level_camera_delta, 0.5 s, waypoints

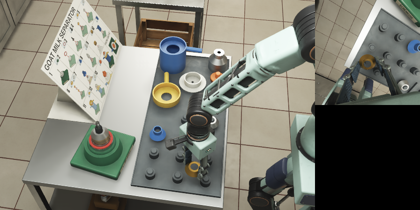R 98 1078 629, 0 100 0, -58 0 81, 55. Base. Camera 2028, -1 78 63, 100 2 0

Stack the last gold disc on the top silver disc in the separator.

R331411559500499500495 B500500500
